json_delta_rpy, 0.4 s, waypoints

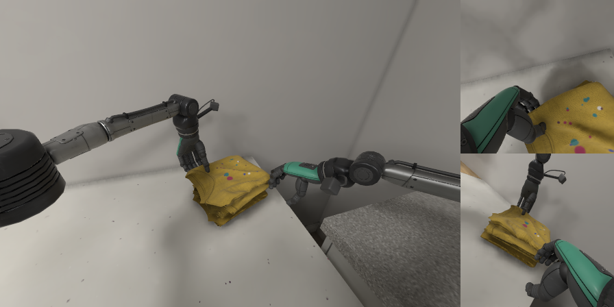R 537 -166 903, 11 25 -96, 78 57 24, 50, tips 15 15 124, 21 79 125, 4 80 125, -12 81 121, -28 82 109. L 644 66 913, -36 -41 -84, -68 -50 53, 24, tips 15 -28 124, 21 -67 125, 4 -68 125, -12 -67 121, -28 -67 109. Base. Head -2 22. Camera 173 -3 1270, 85 -3 -53, -3 -100 1

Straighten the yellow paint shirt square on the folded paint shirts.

{"right": {"position": {"x": -0.1, "y": 0.0, "z": 0.1}, "thumb": {"thumb_x": 0.2, "thumb_y": 0.2, "thumb_z": 0.0}, "index": {"index_x": 0.0, "index_y": 0.5, "index_z": 0.0}, "middle": {"middle_x": 0.0, "middle_y": -0.2, "middle_z": 0.0}, "ring": {"ring_x": 0.0, "ring_y": -0.2, "ring_z": 0.0}, "little": {"little_x": 0.0, "little_y": -0.1, "little_z": -0.2}}, "left": {"position": {"x": -4.4, "y": -2.2, "z": 0.7}, "rotation": {"roll": 4.8, "pitch": -6.0, "yaw": -0.3}, "grip": 0.37, "thumb": {"thumb_x": 0.0, "thumb_y": 6.2, "thumb_z": 0.2}, "index": {"index_x": 0.0, "index_y": -5.2, "index_z": 0.2}, "middle": {"middle_x": 0.0, "middle_y": -5.1, "middle_z": 0.0}, "ring": {"ring_x": 0.0, "ring_y": -6.1, "ring_z": 0.0}, "little": {"little_x": 0.0, "little_y": -8.0, "little_z": 0.0}}, "base": {"forward": 0.1, "left": 0.0, "turn_left": 0.0}}
